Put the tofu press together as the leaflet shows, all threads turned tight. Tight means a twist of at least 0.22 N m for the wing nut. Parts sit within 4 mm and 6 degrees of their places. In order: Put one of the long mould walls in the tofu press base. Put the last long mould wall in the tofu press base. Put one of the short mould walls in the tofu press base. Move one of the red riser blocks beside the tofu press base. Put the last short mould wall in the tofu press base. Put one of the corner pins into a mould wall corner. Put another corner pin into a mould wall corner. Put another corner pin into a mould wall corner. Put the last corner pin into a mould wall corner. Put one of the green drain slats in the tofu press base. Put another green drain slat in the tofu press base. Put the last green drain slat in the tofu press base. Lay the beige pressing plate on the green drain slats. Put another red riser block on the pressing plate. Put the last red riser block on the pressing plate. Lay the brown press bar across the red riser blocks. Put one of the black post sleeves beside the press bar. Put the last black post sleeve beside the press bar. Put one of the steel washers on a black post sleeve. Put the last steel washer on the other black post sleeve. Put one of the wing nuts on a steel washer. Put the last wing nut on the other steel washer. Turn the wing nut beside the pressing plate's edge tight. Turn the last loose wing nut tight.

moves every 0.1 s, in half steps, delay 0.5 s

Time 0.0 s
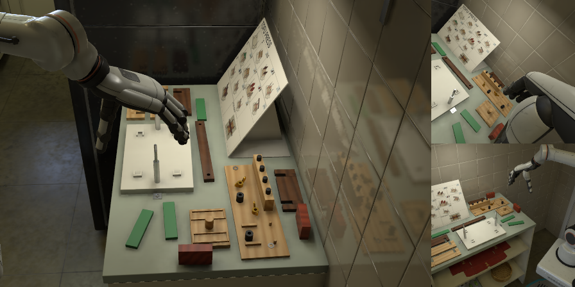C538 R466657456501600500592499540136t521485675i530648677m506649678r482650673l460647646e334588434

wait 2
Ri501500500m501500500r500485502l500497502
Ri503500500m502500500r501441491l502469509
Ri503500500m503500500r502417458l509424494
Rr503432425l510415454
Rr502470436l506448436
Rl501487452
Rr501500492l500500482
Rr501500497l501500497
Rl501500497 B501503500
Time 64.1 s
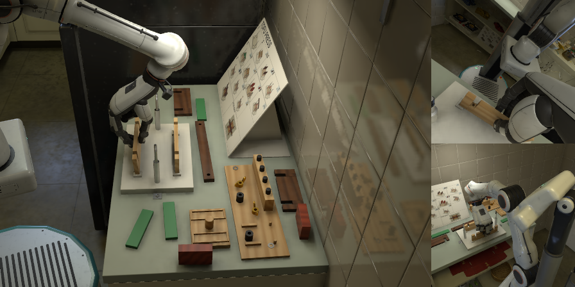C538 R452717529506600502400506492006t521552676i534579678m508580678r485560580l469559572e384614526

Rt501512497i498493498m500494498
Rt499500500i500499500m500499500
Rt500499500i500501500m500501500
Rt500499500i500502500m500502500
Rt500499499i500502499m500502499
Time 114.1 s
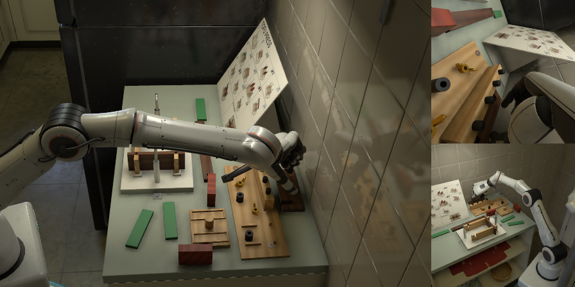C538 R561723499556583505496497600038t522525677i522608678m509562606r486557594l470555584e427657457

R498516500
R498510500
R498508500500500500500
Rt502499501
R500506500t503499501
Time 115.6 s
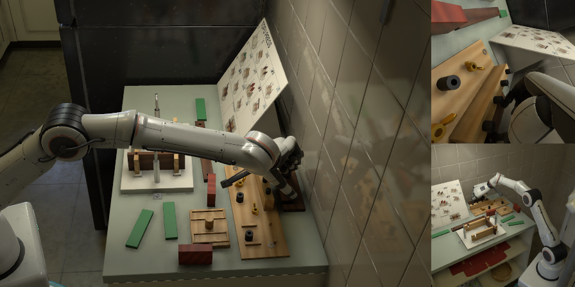C538 R560727498557582504494499600038t520525676i521608678m509562606r486557594l470555584e427657457

R500504448t505498501
R500504444500498502500
R502504442t505497501
R502506442502498502500
R500506442t504496501
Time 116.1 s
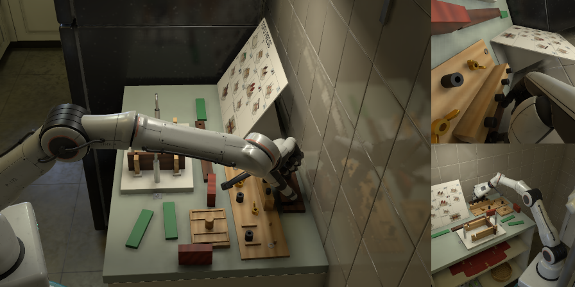C538 R560727496557582505493499600038t521526676i521608678m509562606r486557594l470555584e427657456

R500506440
R500506442500498502500
R502506442t504496501
R502506442502498500500
R500506442
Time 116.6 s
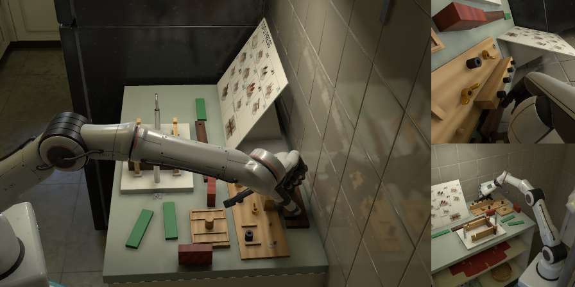C538 R561727482557582506491499600037t522526676i521608678m509562606r486557594l470555584e429659451

R500506446502500500500t503496500
R500506452502500498500
R498506454502500498500
R498506458500500496500
R500506460500500496500
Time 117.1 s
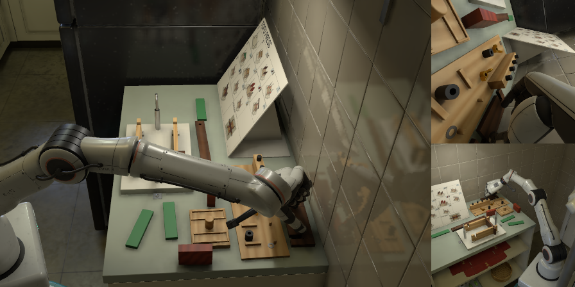C538 R561727467557582507489499599039t522525677i521608678m509562606r486557594l470555584e431662444

R498506466502500498500t504498500
R498506478
R498504490502500500500t504498500
Rt504498500
hold
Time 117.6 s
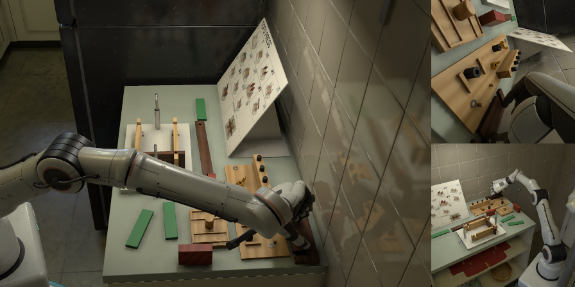C538 R562727455560580507489499599040t521523677i521608678m509562606r486557594l470555584e431663439

R498502500
R496490498
R494476498502502498500
R490466496504506492500t501500501
R484466494506510488500t498501500
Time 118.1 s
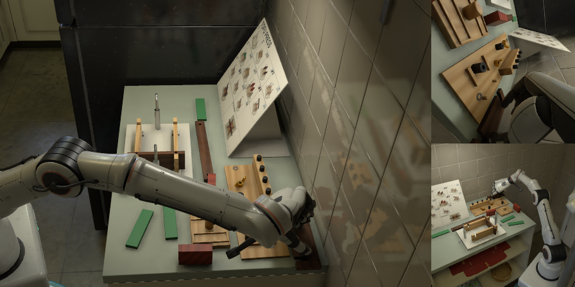C538 R562727451561579508488499599039t521524676i521608678m509562606r486557594l470555584e431664437

R482472494506510488500t497502500
R484478494504508490500
R490488496502504494500
hold
hold
